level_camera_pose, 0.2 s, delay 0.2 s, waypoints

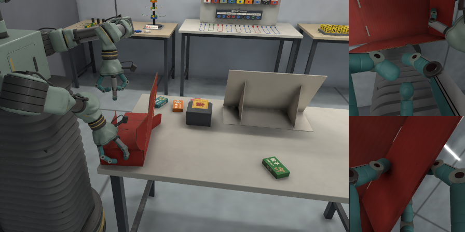R -200 644 799, 41 91 1, 0 0 -100, 42, tips 0 -34 147, 23 15 146, -22 13 146. L -233 469 953, 5 98 -18, 36 -19 -91, 9, tips 0 0 147, 16 -9 108, -17 -10 109. Base. Camera 1469, 1 50 86, 100 -1 0
R450661450541591501500500400042t500500500i500500500m500500500 L442617488505598482536481409009t500500500i500500500m500500500 B500500500

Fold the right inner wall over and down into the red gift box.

R450661450541591500501500400040t500503500i499497500 L451603490505599484556484419010 B500500501
